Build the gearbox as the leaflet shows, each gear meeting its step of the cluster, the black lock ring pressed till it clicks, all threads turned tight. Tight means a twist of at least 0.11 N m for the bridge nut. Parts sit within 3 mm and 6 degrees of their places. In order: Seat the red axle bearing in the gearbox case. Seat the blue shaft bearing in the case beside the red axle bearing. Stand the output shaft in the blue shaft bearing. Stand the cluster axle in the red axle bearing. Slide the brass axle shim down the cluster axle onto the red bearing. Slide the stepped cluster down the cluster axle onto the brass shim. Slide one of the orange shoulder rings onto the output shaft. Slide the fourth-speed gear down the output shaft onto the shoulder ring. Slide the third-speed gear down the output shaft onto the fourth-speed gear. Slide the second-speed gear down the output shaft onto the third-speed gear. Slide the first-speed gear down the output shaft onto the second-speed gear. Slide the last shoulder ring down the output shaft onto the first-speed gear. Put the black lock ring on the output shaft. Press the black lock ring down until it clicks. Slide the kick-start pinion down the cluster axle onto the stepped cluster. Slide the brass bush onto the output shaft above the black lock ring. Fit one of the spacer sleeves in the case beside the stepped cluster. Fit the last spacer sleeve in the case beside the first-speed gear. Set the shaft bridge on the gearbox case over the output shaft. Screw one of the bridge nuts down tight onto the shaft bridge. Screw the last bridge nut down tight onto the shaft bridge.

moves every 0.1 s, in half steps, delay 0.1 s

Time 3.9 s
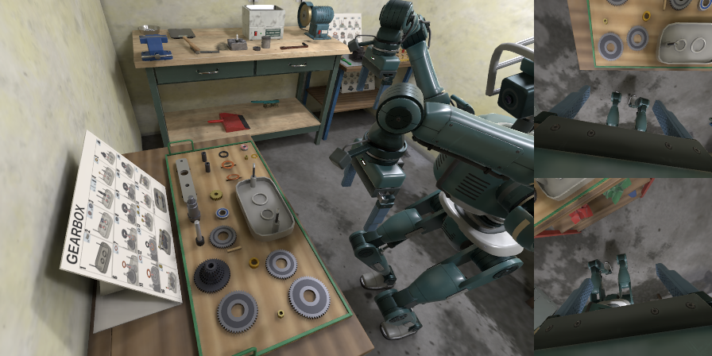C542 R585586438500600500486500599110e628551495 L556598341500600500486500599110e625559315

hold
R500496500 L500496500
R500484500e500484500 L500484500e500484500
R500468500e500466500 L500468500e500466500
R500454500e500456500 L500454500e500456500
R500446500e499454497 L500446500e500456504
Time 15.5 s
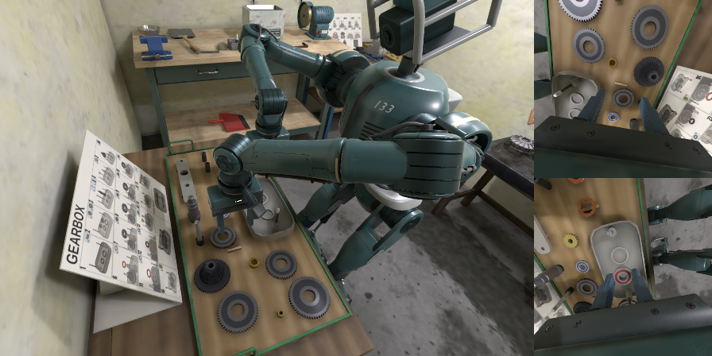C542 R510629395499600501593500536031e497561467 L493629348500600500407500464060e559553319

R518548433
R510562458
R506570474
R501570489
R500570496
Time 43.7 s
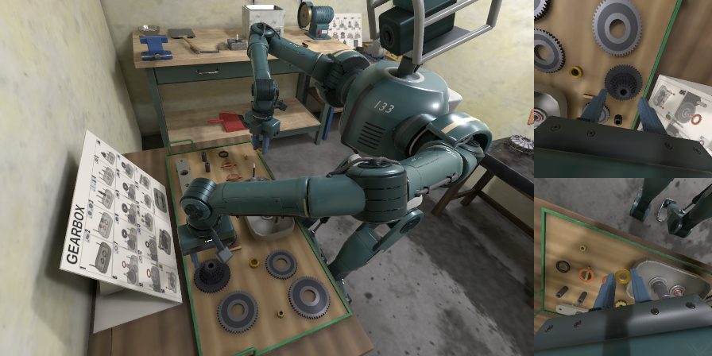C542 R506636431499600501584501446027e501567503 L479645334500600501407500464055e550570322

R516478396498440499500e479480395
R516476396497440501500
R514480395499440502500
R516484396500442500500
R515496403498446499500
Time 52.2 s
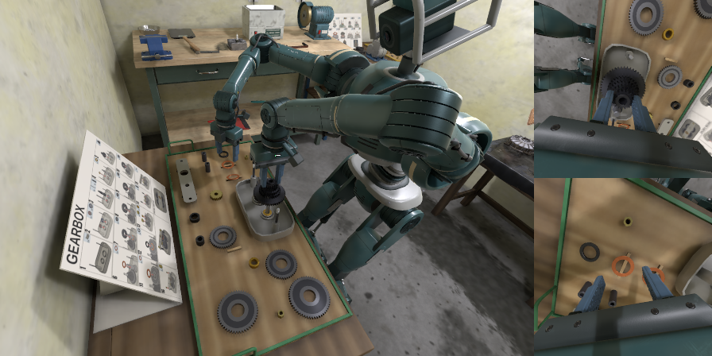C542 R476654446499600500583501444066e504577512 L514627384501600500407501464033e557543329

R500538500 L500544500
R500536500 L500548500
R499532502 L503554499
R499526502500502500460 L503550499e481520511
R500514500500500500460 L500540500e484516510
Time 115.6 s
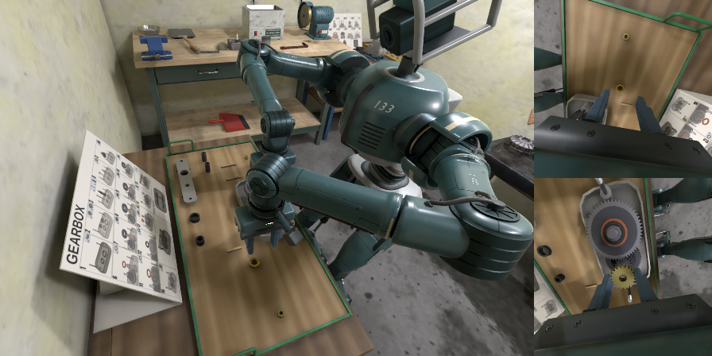C542 R513634384499600500593501536038e497568456 L509629334500600501407500464047e575566300

hold
R498502499
R498506499
R500510500
R500510500
R500508500
R500508500
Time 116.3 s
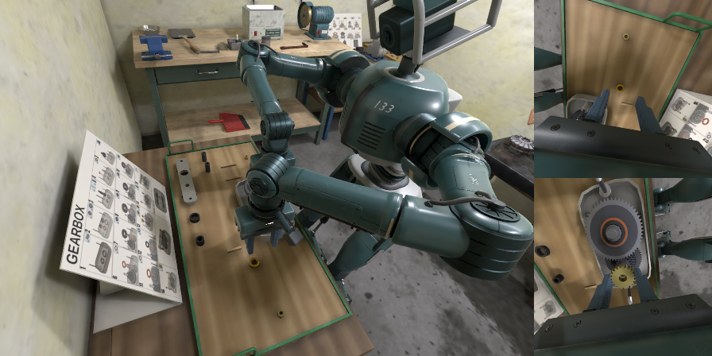C542 R513636384499600500593501536038e497569455 L509629334500600501407500464047e576566300

R500506500
hold
R500500500
hold
hold
R500514500
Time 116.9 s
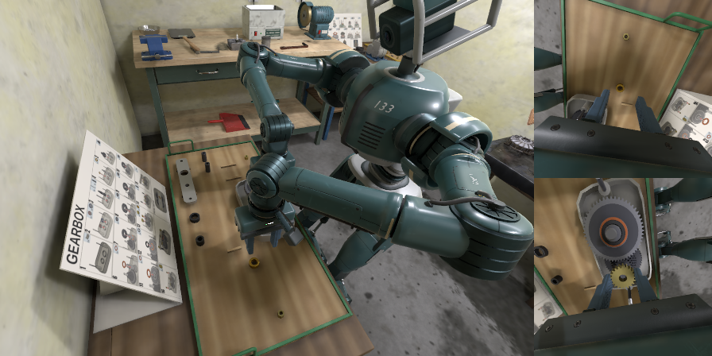C542 R513637384499600500593501536038e497569455 L509629334500600501407500464047e576566300

R500526500
R500530500
R500524500
R500516500
hold
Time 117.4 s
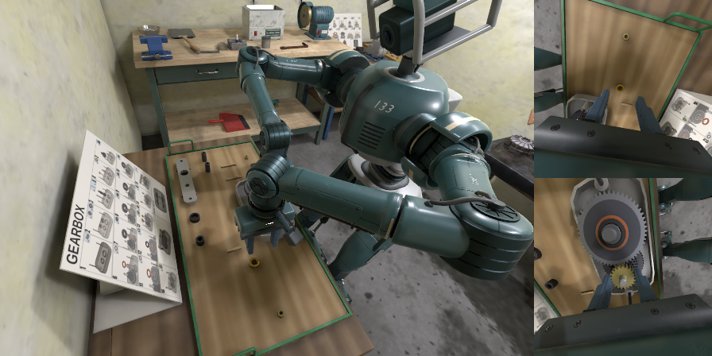C542 R513643384499600500593501536038e496572455 L509629334500600501407500464047e576566300

hold
R500500500500500500510
hold
hold
hold
R500498500 L499502502
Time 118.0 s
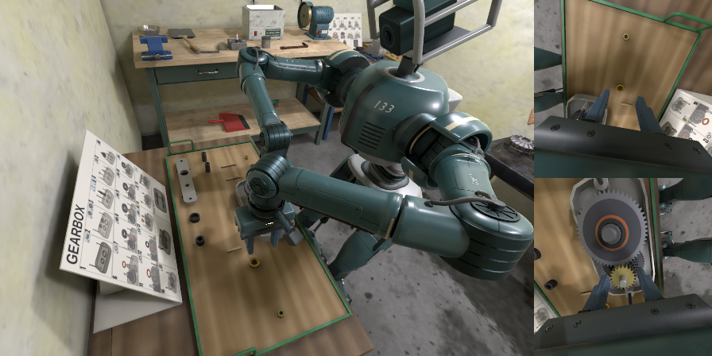C542 R513644384499600500593501536048e496573455 L509629334500600501407500464047e576566300

R499480502 L496512509
R495458506e503474508 L492524521
R479440521e501464530 L488544532
R459438538500500500488e497468550 L486562538e464516518
R441460555e494484566 L486574533
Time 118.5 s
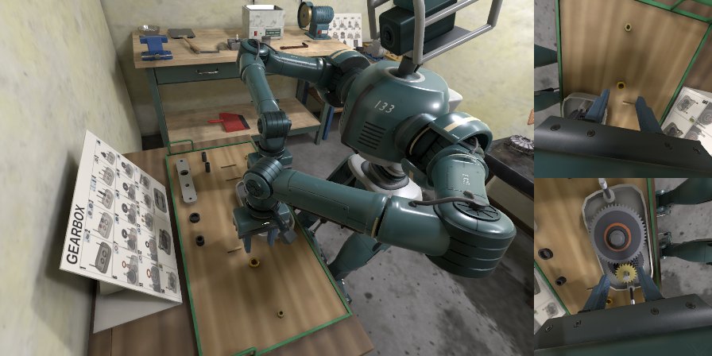C542 R510634387498600500593501536048e496568457 L507636339500600501407500464047e572568301

R431488566e493500572 L490576524
R429510570e494512575 L496564513
R427522571e496518570 L499544506
R427528571e500518567 L499522502
R427528571
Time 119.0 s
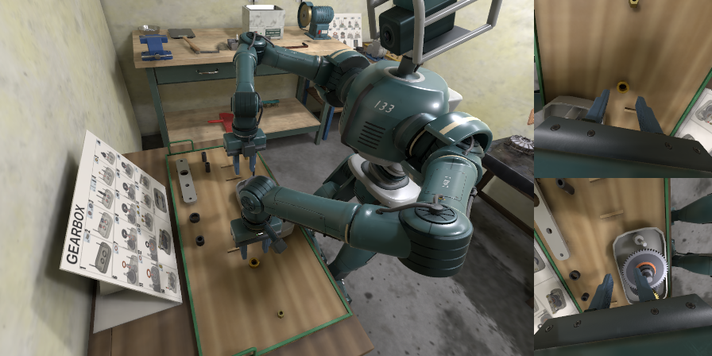C542 R492634405499600500593501536036e495568476 L505651343500600501407500464047e566574304

R428526569
R428526569
R429526570
R428528572
R430528568
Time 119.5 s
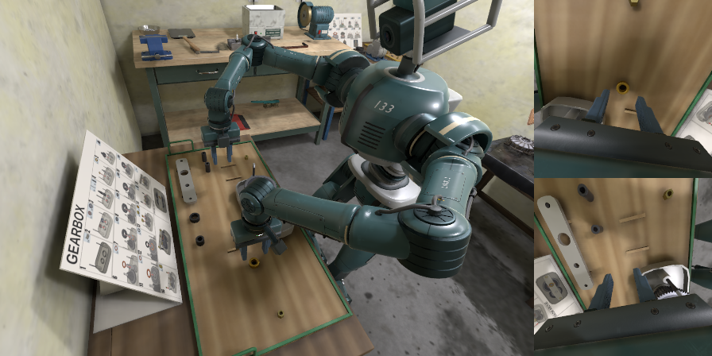C542 R473641423499600500593501536036e496573492 L505652343500600501407500464047e566575304

R432526564
R445520553
R460514540e504502513
R479506521
hold
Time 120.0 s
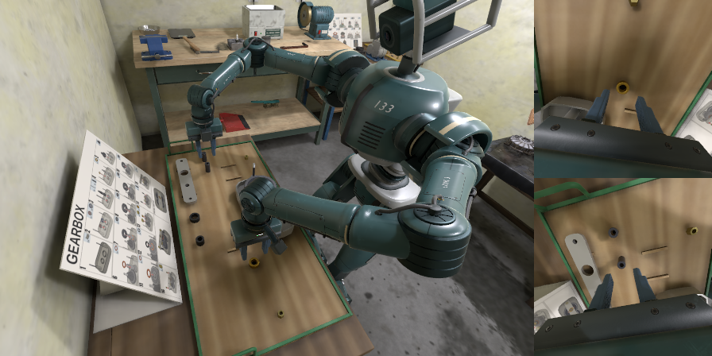C542 R459646438499600501593500536036e498577499 L505652343500600501407500464047e566575304

hold
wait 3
R499500497
hold
hold
hold
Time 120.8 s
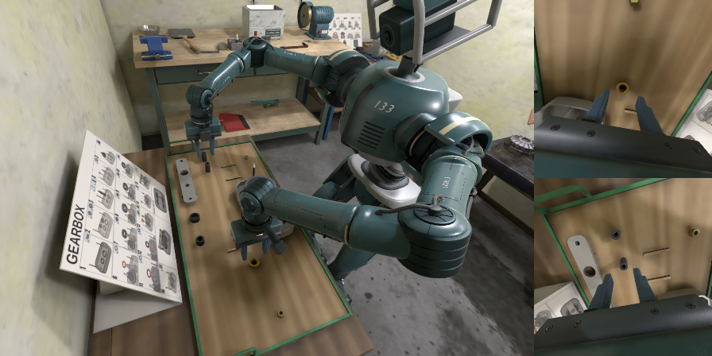C542 R458646437499600501593501536036e498577499 L505652343500600501407500464047e566575304

L500518500
L500536500
L500544500
L500542500
L500536500
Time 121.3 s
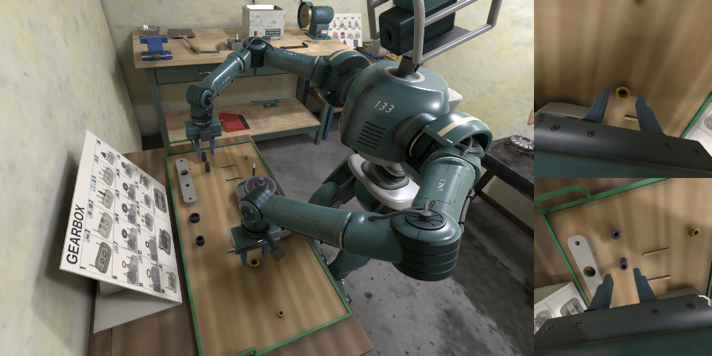C542 R458646437499600501593501536036e498577499 L505659343500600501407500464047e564578305

L500528500
L500516500
hold
L500500500
L500500500500500500460
L500500500500500500460
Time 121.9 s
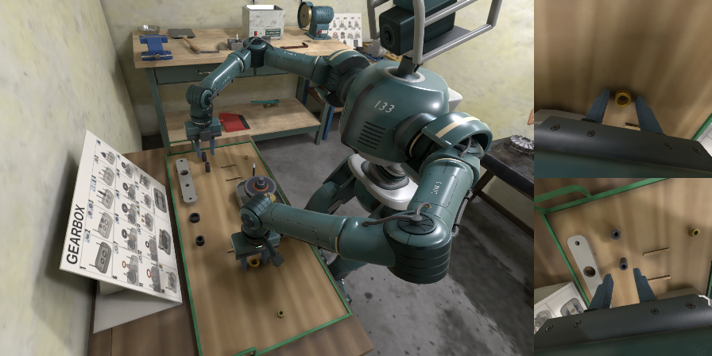C542 R458646437499600501593501536036e498577499 L505664343500600501407500464047e564581305

L500500500500500500460
L500500500500502500463
hold
hold
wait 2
L499478502
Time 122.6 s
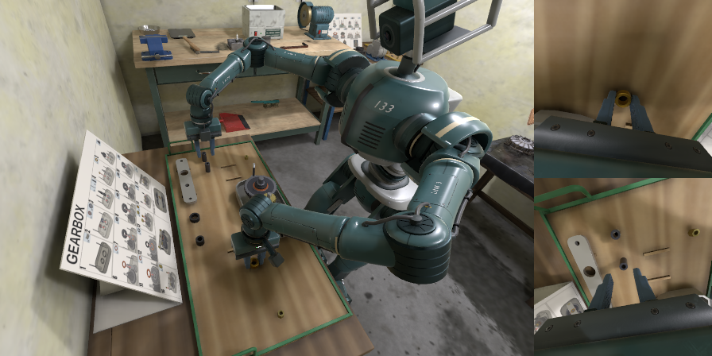C542 R458646437499600501593501536036e498577499 L505664343500600501406500465026e564581305

L500454504
L499428515
L504416529
L504414547e493450514
L504424567
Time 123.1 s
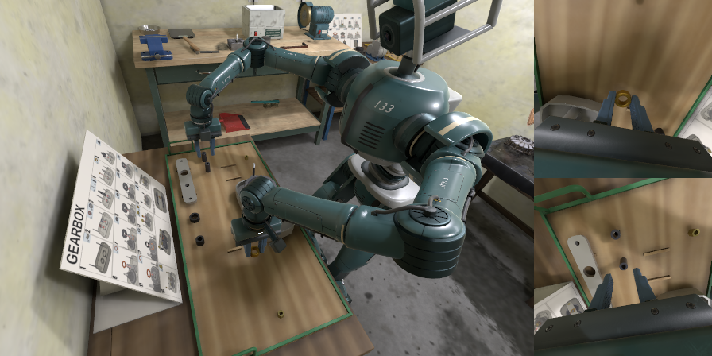C542 R458646437499600501593501536036e498577499 L505648347500600501406500465026e564572306

L504440582
L504456591
L505468597
L505474601
L505478601
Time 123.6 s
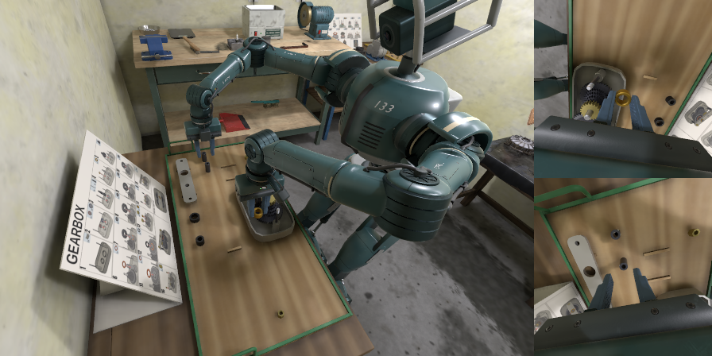C542 R458646437499600501593501536036e498577499 L506635370500600500406500465026e555565317

L506480599
L505484597500498500500e462482566
L504490589
L503502566
L503512544
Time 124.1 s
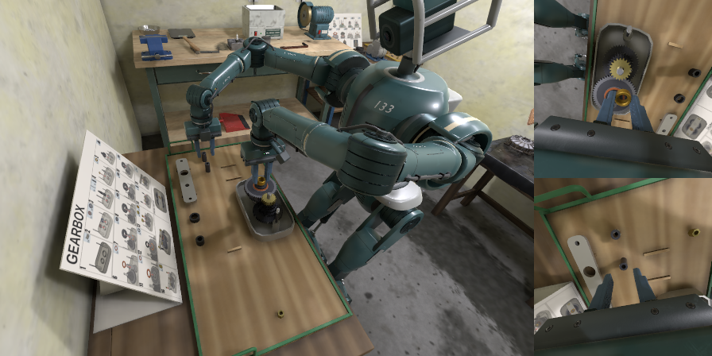C542 R458646437499600501593501536036e498577499 L508631393500600499407500464026e546562331

L502512523
hold
hold
hold
L501504498
L500508500
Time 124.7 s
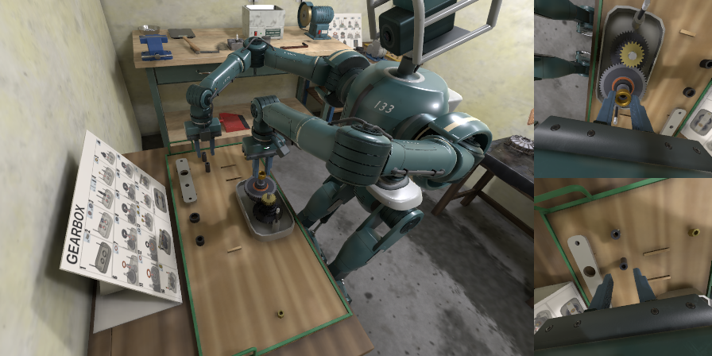C542 R458646437499600501593501536036e498577499 L508633399500600500407500464026e544563335

L500510500
L500510500
L500508500
L500508500
L500506500
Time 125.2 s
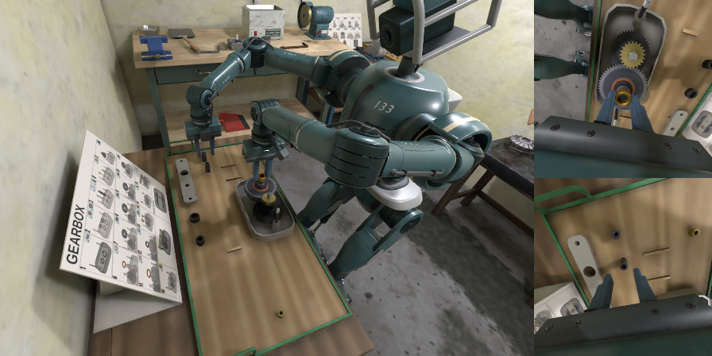C542 R458646437499600501593501536036e498577499 L508635399500600500407500464026e543564335

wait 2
L500500500
hold
R500508500 L500504500
R501524498 L500512500
R501536498 L500518500
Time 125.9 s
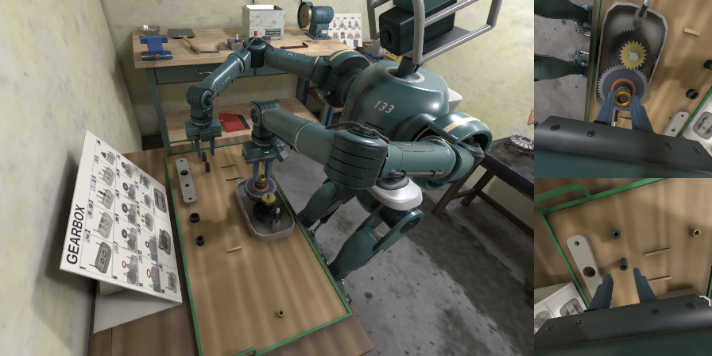C542 R458647437499600501593501536036e498577499 L508637399500600500407500464026e543564335

R502542501 L500518500
R502538501 L500512500
R500534500 L500508500
R500530500
R500526500
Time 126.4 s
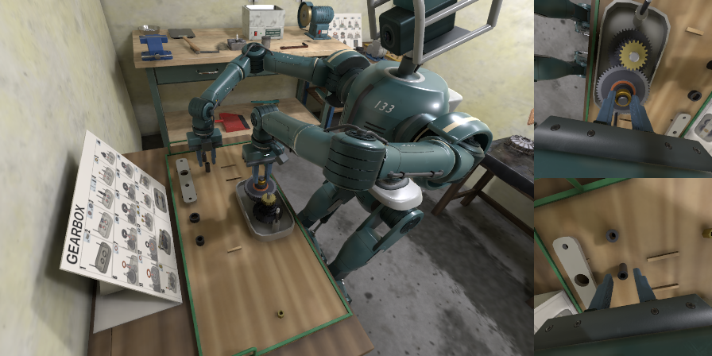C542 R458657437499600501593501536036e497582497 L508639399500600500407500464026e543566335

R500518500
R498510499
hold
hold
R500500500500500500464
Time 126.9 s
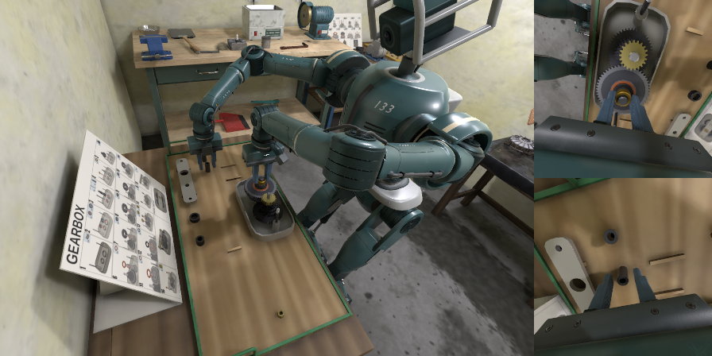C542 R458660437499600501593501536036e497584497 L508639399500600500407500464026e543566335

hold
hold
hold
hold
hold
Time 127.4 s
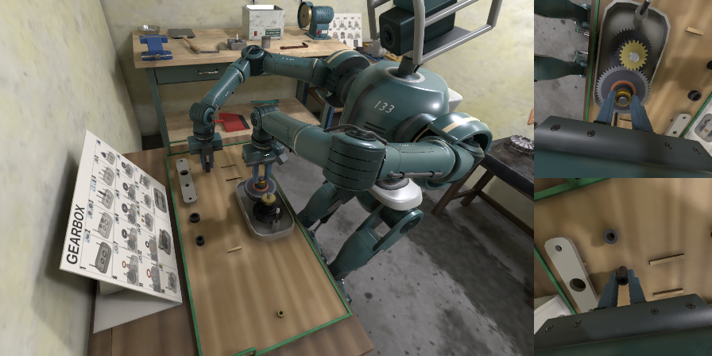C542 R459660437499600501593501536017e497584497 L508639399500600500407500464026e543566335

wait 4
R497500501
hold
hold
L500500500
hold
hold
hold
L500500500500500500511
hold
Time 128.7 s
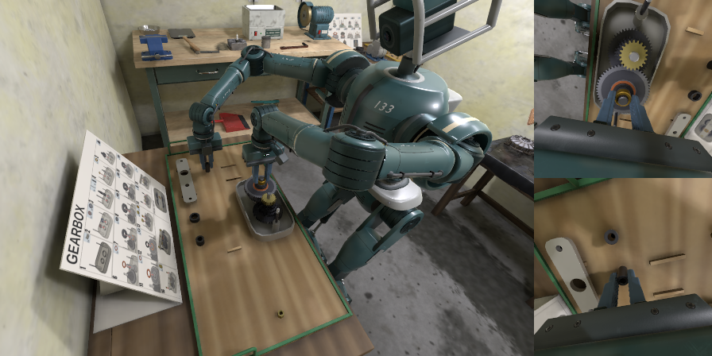C542 R458660437499600501593500536017e497584497 L508639399500600500407500464026e543566335

hold
hold
hold
L500484496500498500500
L502464487500496500497
R500482500 L506452461500486500500
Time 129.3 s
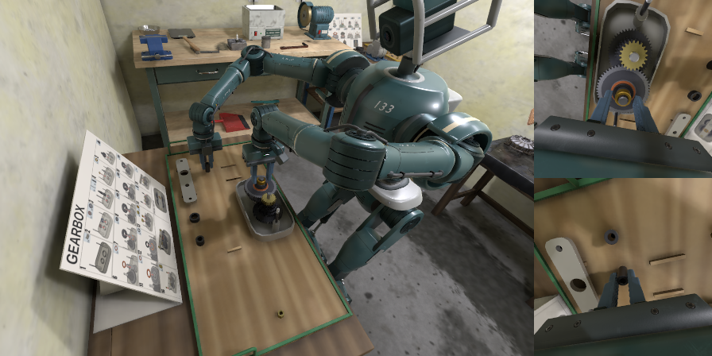C542 R458660437499600501593500536017e497584497 L508638399500600500407500463037e543565335

R504458497 L511452429500474500500
R521444477 L514470404500466500500
R545444451 L519492395501464498500
R562452430 L517508390501462498500
R568462422 L517514390500462500500e564502431
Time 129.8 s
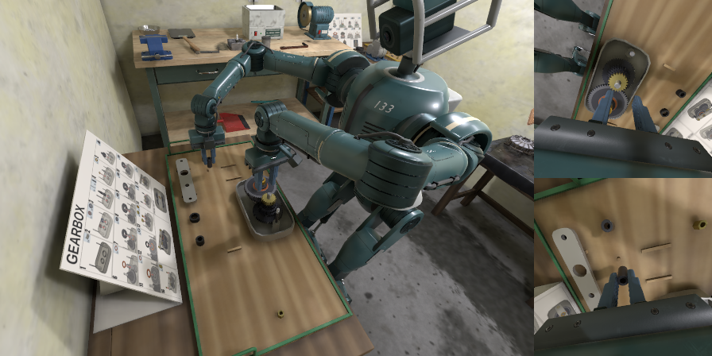C542 R463650433499600500593501536017e497579496 L511629380500600500418500443034e554561320

R572468420 L516516392498462499500
R571470421 L518516393498462499500
R568470422e493478443 L517516394500462500500
R569470420e495476435 L516516392500462500500
R572468420e497478429 L516516392500462500500
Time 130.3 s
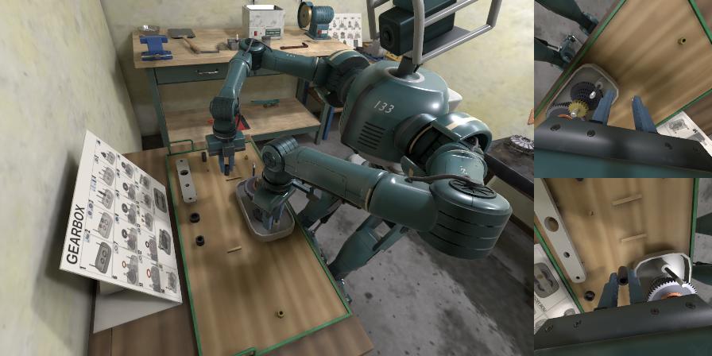C542 R482641410499600501593501536017e494573480 L516633349500600501446501416034e575564301

R571468421e501482427 L516516392498462499500
R570470423e505480427 L515520394498462499500
R571470421 L517526394498464499500
R569468420 L516542405500466500500
R571468421 L513560415500470500500
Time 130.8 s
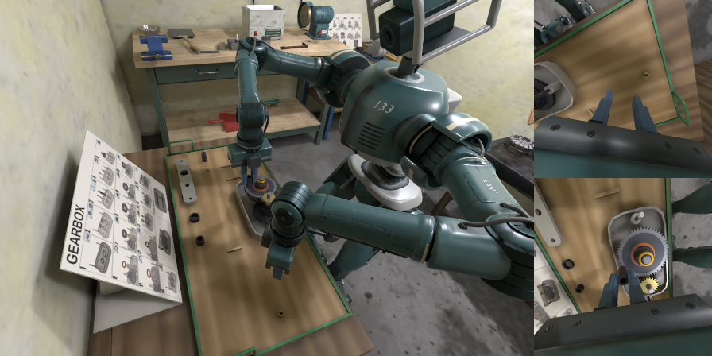C542 R499633391498600501593501536017e495568464 L520638323500600501474501403034e588568294

R571470421 L508566444500480500500
R568472422 L503558472498490499500e499518497
R552490441 L501536494e493506501
R534514463 Le497500501
R515520483
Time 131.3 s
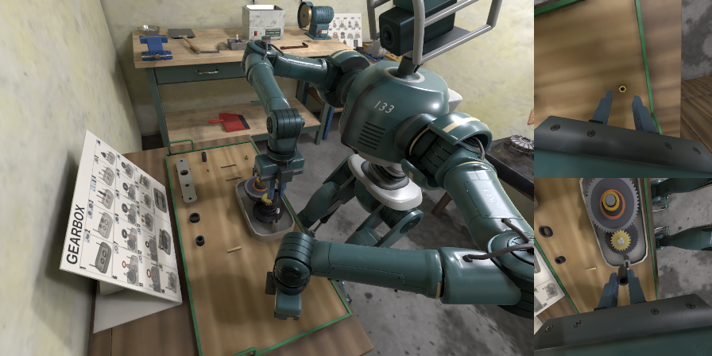C542 R516626371498600501593501536017e502565443 L522652311501600501490501400034e591574292

hold
hold
L500500500
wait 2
R500502500
R500506500
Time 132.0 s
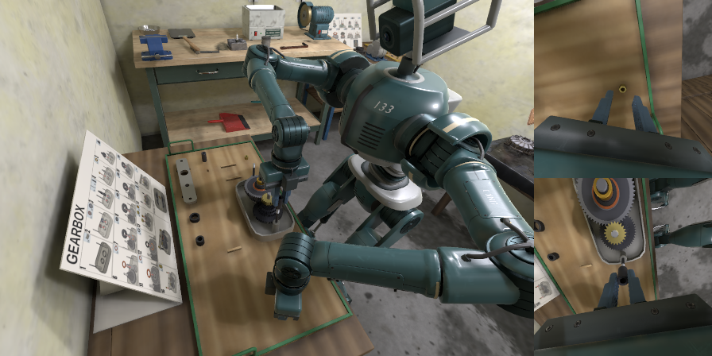C542 R518629369498600500593501536017e503566440 L522652311500600501490501401034e591574292

R500510500
R500510500
R500510500
R500510500
R500508500
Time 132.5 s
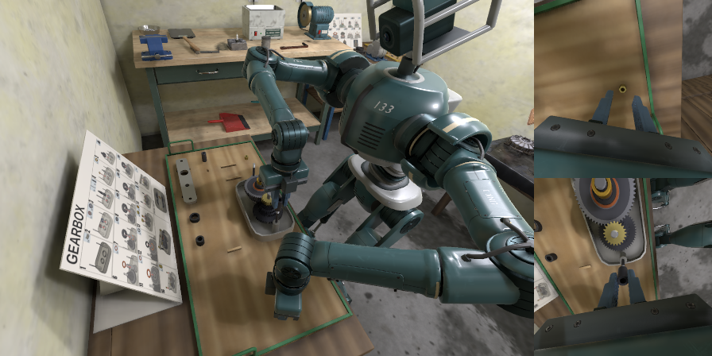C542 R518632369498600500593501536017e502568440 L522652311500600501490501401034e591574292

hold
hold
hold
R500514500
R498532499
R500548500
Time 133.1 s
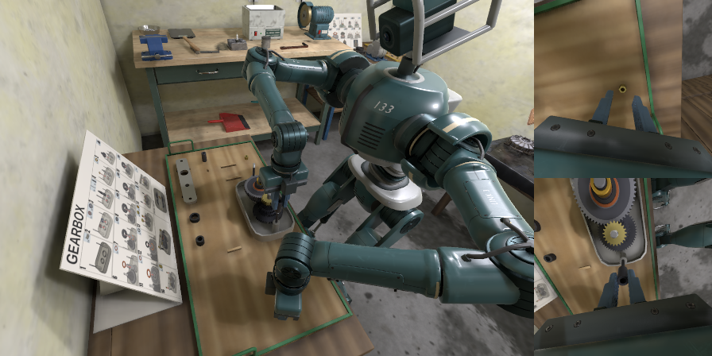C542 R518633369498600500593502536017e502569440 L522652311500600501490501401034e591574292

R500552500
R500544500
R500532500
R500516500
hold
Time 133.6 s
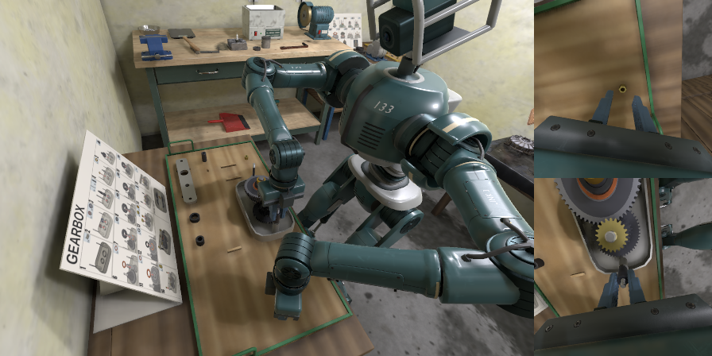C542 R518645369498600500593501536017e502575439 L522652311500600501490501401034e591574292

R500500500
hold
R500500500501500498510
hold
hold
hold
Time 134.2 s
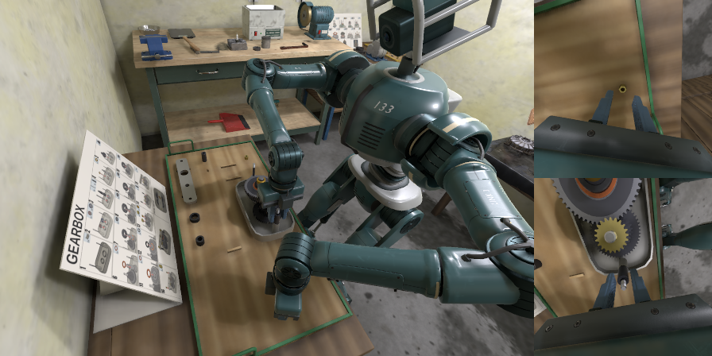C542 R518645369499600501593501536027e502575439 L522652311500600501490501401034e591574292

R500496500
R500476500
R499450502
R487428516
R471422535500500500509
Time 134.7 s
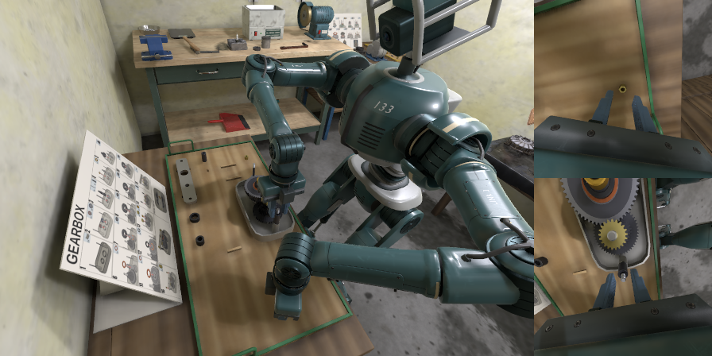C542 R518638369499600501593501536027e502573440 L522652311500600501490501401034e591574292

R451452558
R438488579e475488586
R431514589e476498593
R429518588
R429522588
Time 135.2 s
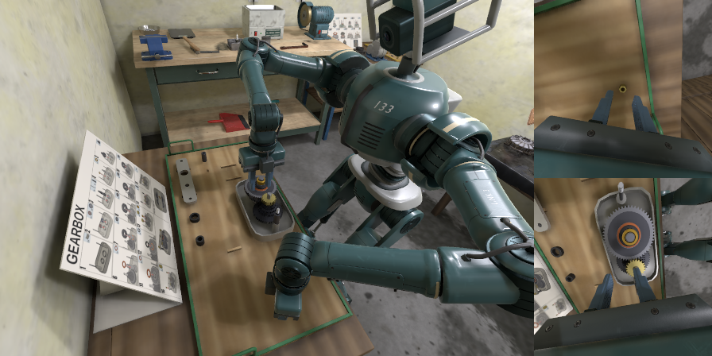C542 R504632387499600500593501536036e497567458 L522652311500600501490501401034e591574292

R431522589
R431520589
R431520589
R429520588
R429520588
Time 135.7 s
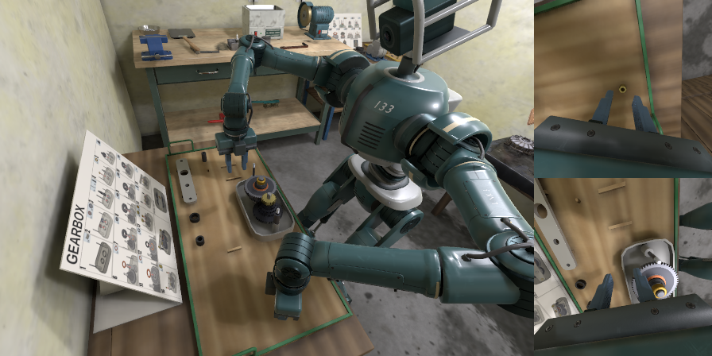C542 R486637411500600500593500536036e495571481 L522652311500600501490501401034e591574292

R431520589
R431520589e516508562
R430520586
R430518586
R431520589
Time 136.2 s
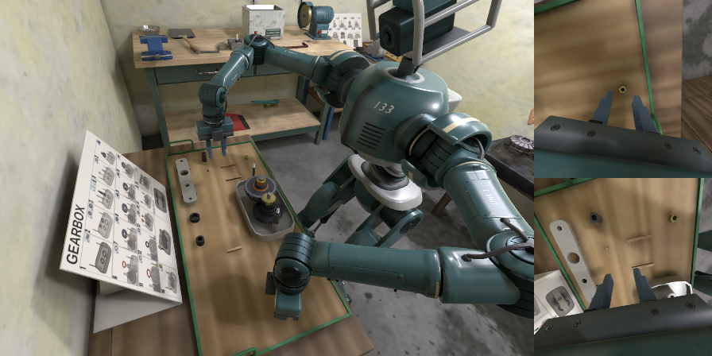C542 R467642434500600501593500536036e498575499 L522652311500600501490501401034e591574292

R435518586
R444516572
R458512553
R478506527
hold
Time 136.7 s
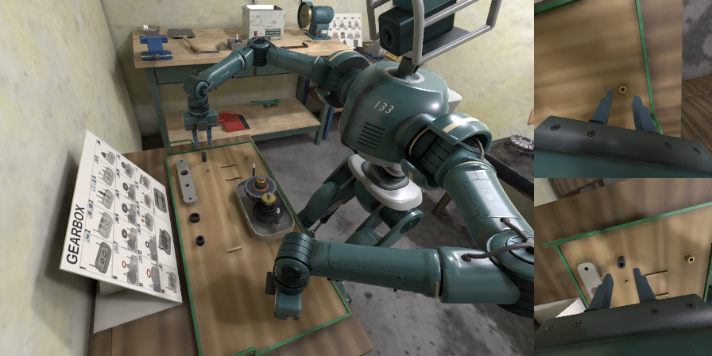C542 R453646453500600501593499536036e501579507 L522652311500600501490501401034e591574292

hold
hold
R500514500
R500530500
R500540500
R501540498e496510494
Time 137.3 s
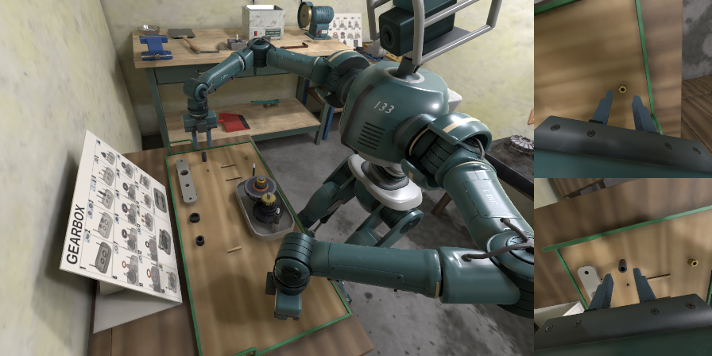C542 R453649453500600501593500536036e501580507 L522652311500600501490501401034e591574292

R501538498e496510494
R500530500e499506497
R500526500
R500522500
R500514500
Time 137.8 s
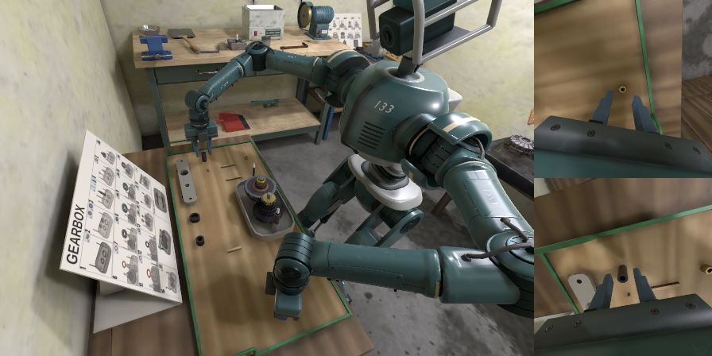C542 R453658453500600501593499536036e500583506 L522652311500600501490501401034e591574292

hold
hold
R500500500499500502464
hold
hold
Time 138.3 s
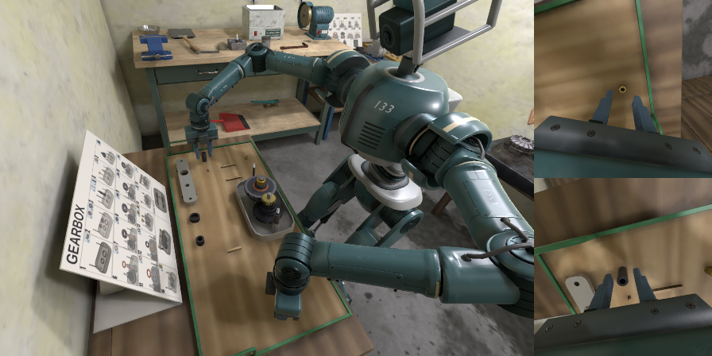C542 R453660453499600501593500536032e500584506 L522652311500600501490501401034e591574292

hold
hold
hold
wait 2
R500480500
R506458496
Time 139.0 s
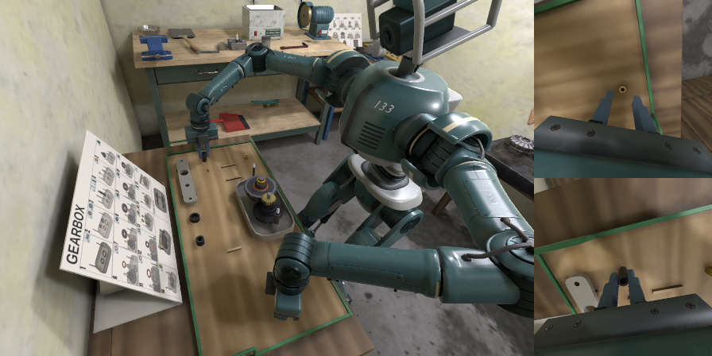C542 R453660453499600501593500536017e500584506 L522652311500600501490501401034e591574292

R525440481
R547438465
R562444453
R572452446501500498500
R573458443
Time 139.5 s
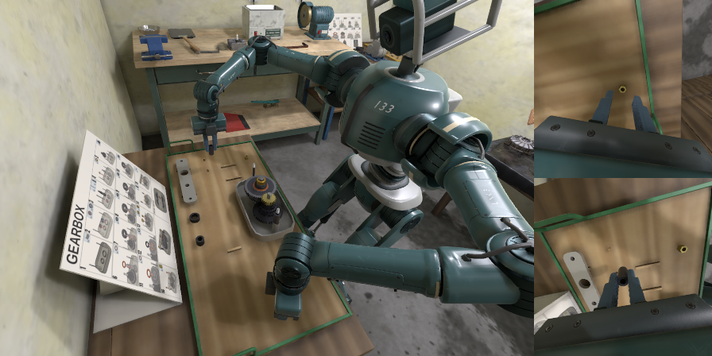C542 R463645445499600501593501536017e501578508 L522652311500600501490501401034e591574292

R573460443
R576458442e494470477
R575458444
R575458444
R575458444
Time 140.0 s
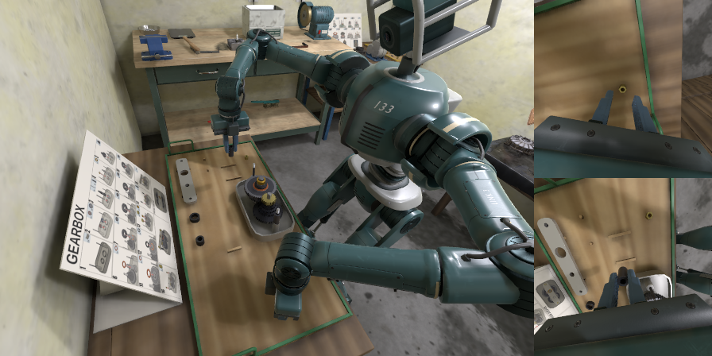C542 R483634430499600501593501536017e500571502 L522652311500600501490501401034e591574292

R578458443
R572464446
R553490462
R530512477
R514516489
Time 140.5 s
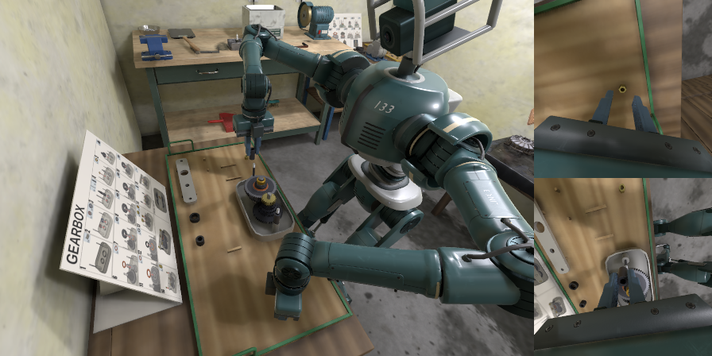C542 R500628417499600501593500536017e497566490 L522652311500600501490501401034e591574292

hold
hold
hold
R500504500
R500508500
R500510500
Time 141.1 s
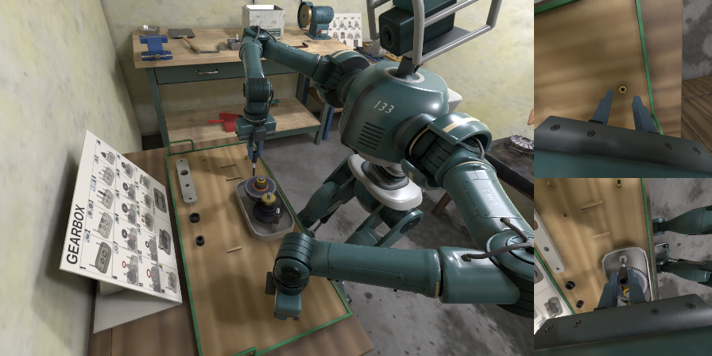C542 R501629416499600500593500536017e497567490 L522652311500600501490501401034e591574292

R500510500
R500508500
R500508500
R500506500500502500500
hold
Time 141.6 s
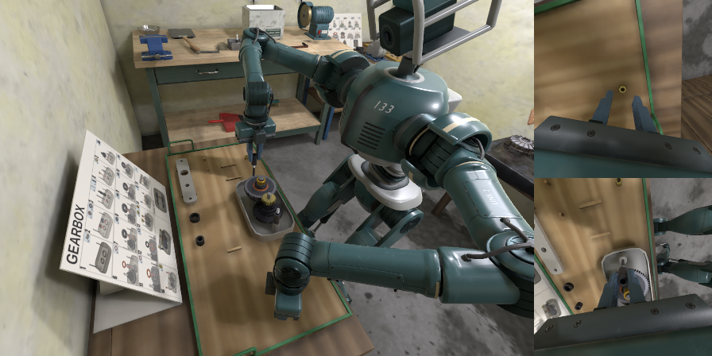C542 R501632416499600500593500536017e497568490 L522652311500600501490501401034e591574292

hold
hold
R500516500
R500534500
R500548500e496516496
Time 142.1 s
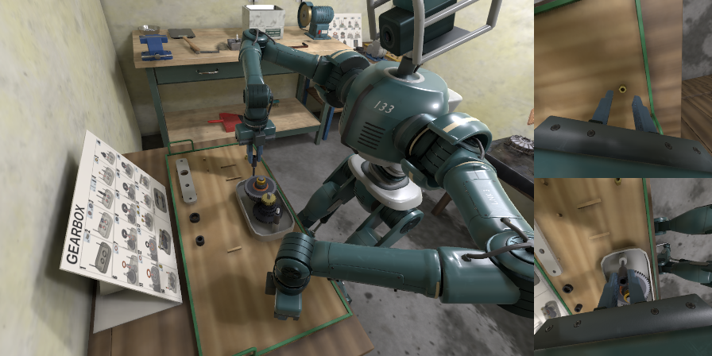C542 R501635416499600501594500535017e496570489 L522652311500600501490501401034e591574292

R500552500
R500544500
R500532500
R500516500
hold
